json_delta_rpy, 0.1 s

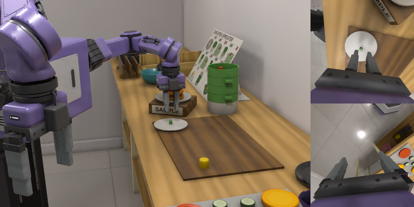R 468 -502 249, 0 0 -100, 0 100 0, 94. L 359 323 82, 0 1 -100, 81 59 1, 25. Base. Camera 867 -954 543, -39 87 -31, 92 40 -3

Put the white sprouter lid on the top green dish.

{}
